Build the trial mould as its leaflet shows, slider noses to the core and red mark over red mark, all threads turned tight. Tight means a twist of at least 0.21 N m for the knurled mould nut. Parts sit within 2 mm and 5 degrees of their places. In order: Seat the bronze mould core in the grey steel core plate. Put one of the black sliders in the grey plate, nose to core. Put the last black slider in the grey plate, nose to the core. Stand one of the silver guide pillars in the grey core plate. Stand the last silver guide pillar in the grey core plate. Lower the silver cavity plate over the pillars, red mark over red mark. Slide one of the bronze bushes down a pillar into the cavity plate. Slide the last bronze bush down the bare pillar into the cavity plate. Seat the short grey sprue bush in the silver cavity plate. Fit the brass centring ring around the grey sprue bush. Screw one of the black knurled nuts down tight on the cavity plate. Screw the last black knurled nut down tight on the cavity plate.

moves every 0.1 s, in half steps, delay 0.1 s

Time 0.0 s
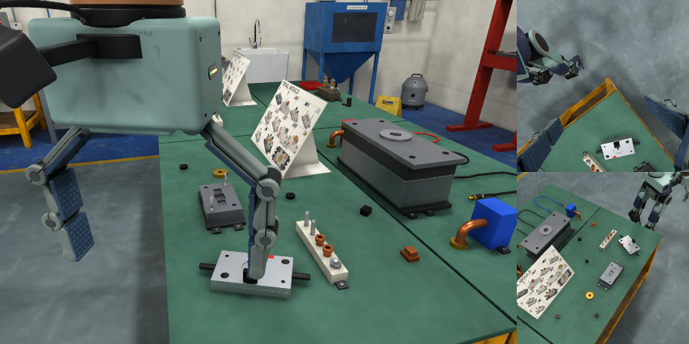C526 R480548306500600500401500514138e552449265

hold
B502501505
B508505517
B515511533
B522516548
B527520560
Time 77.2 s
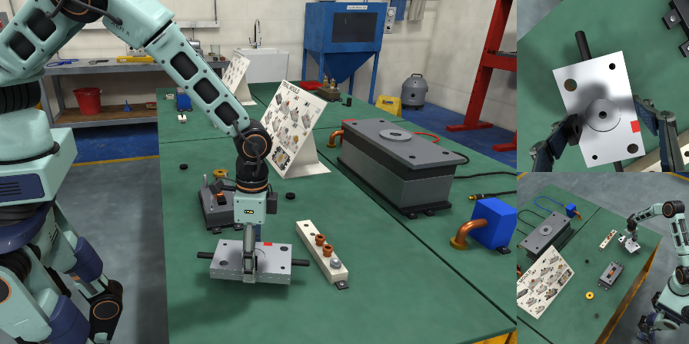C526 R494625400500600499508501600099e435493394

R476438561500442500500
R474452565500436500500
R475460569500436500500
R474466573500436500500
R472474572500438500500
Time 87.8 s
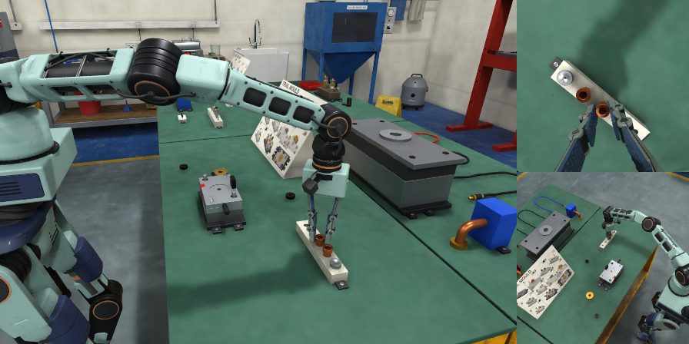C526 R535625420500600499405500531022e453528409

R500486500
R498474501e495486491
R497466503
R487456509500504500500
R472446522500512500500
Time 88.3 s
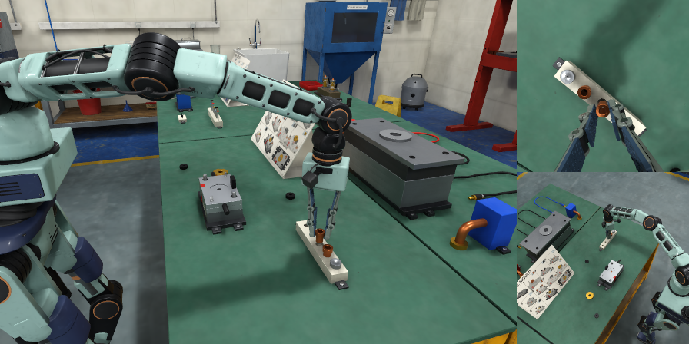C526 R535620420500600499405501531022e452525408

R449444539500524500500
R424450556501538502500
R408462564503546503500
R402472570501552504500e461414507
R398482572501554504500e463424519
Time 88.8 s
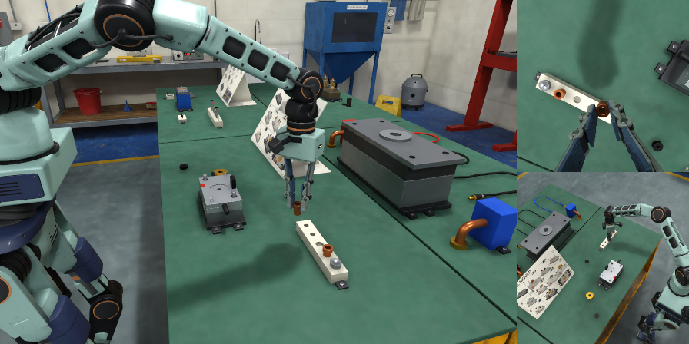C526 R519607432501600499417502556022e444501405

R398490575501552504500e465430530
R400494574500550503500e466438537
R406498568500546503500
R415502561501538502500
R431502549501522502500
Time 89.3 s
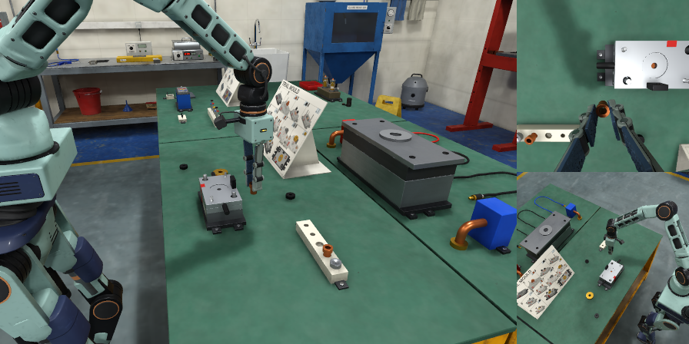C526 R492604451500600498453501588022e434482414

R451506535501510502500
R473510521
R489508509
R497504503501500502500
hold
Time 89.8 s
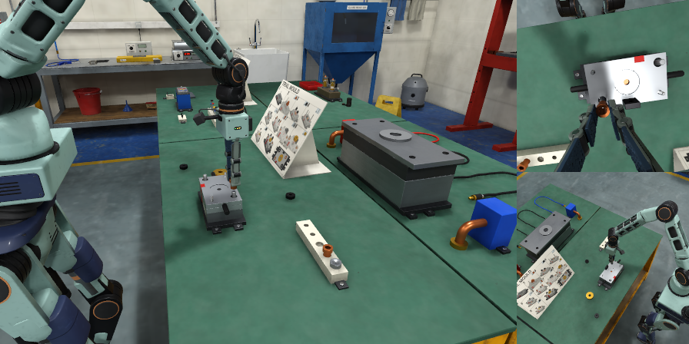C526 R481606460500600499463501593022e431477419

hold
hold
R500504500
R502510499499502498500
R502512499
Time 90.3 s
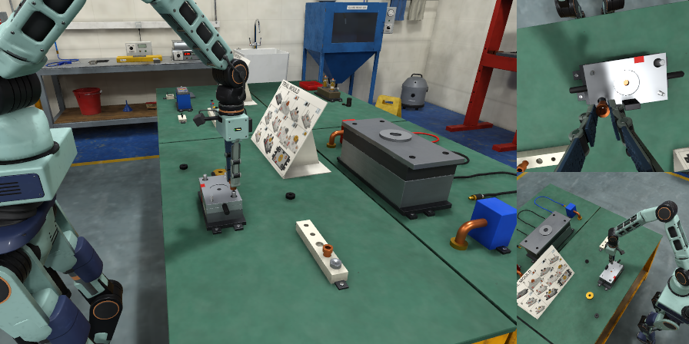C526 R481607460499600499463500593022e431477419

R500510500
R499510498
R499512498
R500512500
R500512500
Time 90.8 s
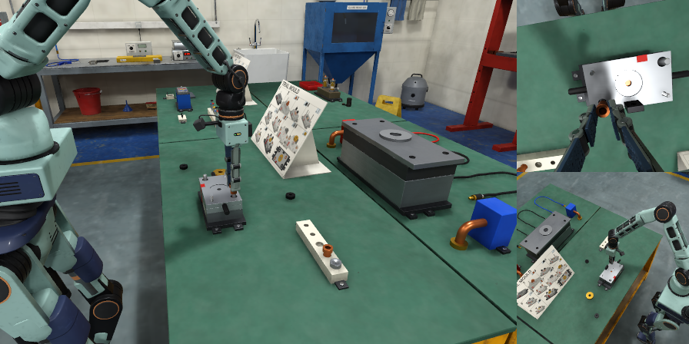C526 R481610459500600499463501593022e432479420

R500510500
R500510500
R500510500
R500510500
R498508501
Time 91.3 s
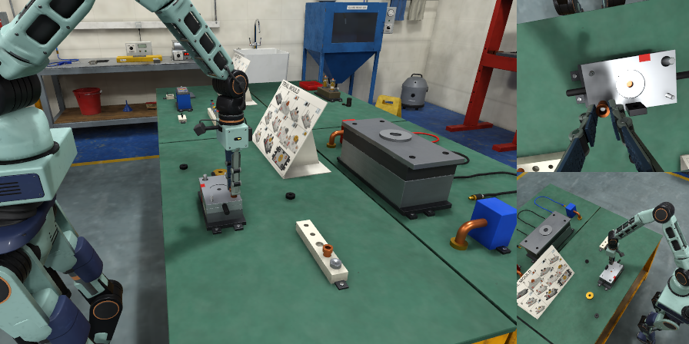C526 R481613459500600499463501593022e434480421

hold
hold
R500502500500500500510
R500498500500500500508
R500492500
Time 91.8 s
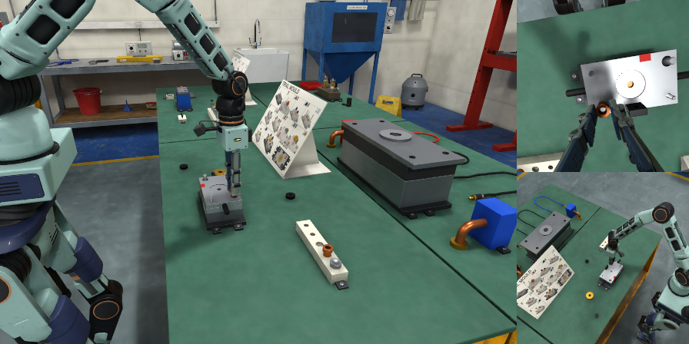C526 R481613459500600499463501593029e434480421

R500484500
R500482500501500502500
R502484499
R500490497
hold
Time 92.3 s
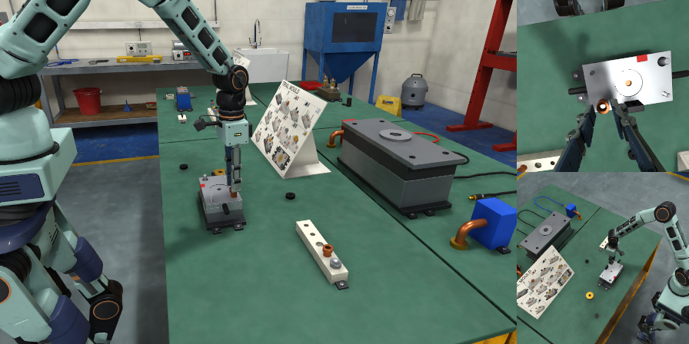C526 R481609459499600499463500593030e432479420

hold
hold
R500500500500500500484
hold
hold
hold
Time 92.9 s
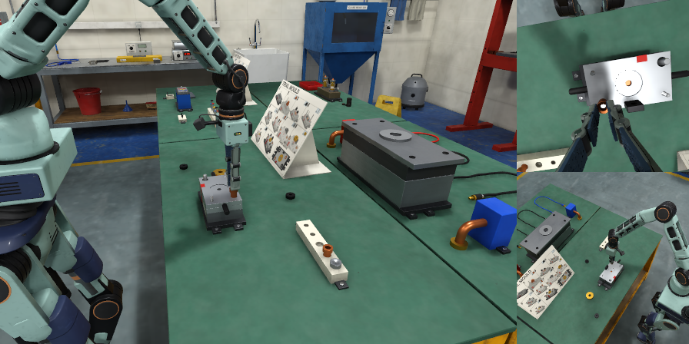C526 R481609459499600499463500593014e432478420

R500506500
R500512500
R500514500
R500516500
R500520500
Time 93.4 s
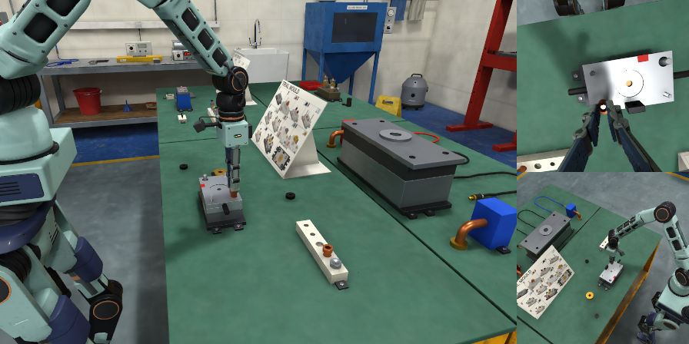C526 R481611459500600499463501593015e433479420

R500522500
R500522500
R500524500
R500524500
R500524500
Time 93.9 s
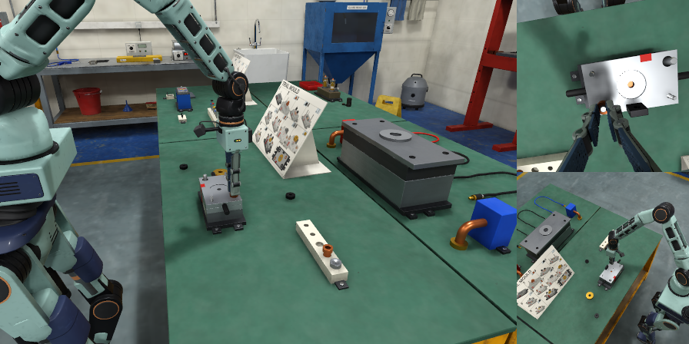C526 R481614459500600499463501593015e434481421

R500526500
R500532500
R500534500
R500536500
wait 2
R500520500500500503523
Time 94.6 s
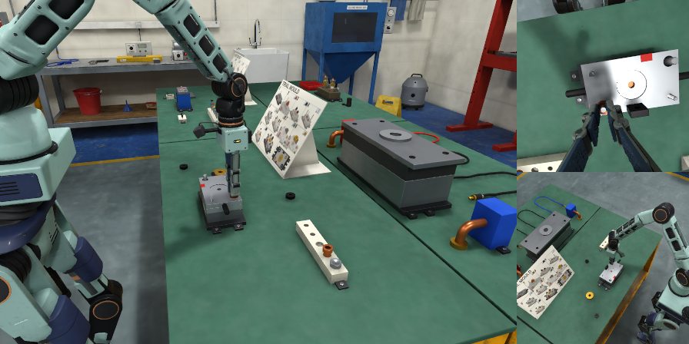C526 R481614459500600499463501593015e435481421

R497506500
R497502500
R497498500
R500490500
R505478496
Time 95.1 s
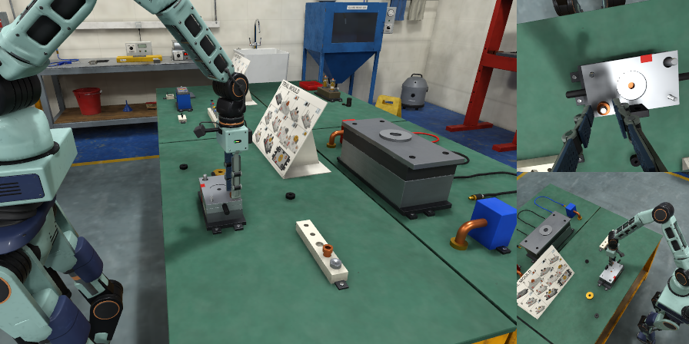C526 R480614459499600499463500593038e434481421

R518470484500502500500
R536468469499508498500
R559472452500522497500
R574480439502536499500
R586488425502548499500
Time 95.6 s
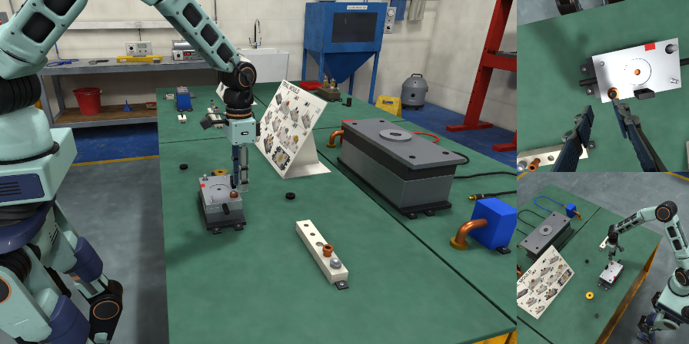C526 R488606453500600499471501596038e432479418

R590494424500554497500e524534479
R594500419499556496500e530542482
R595504417499558496500e532548488
R593508422497556497500e534556494
R592514423496554495500
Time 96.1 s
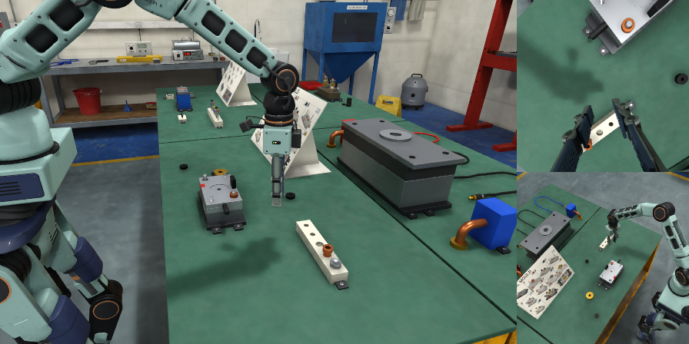C526 R510605433501600499515501599038e439489412

R587522427496552495500
R579526432499546496500
R562532446499532496500
R547536459497516497500
R528532478497506497500
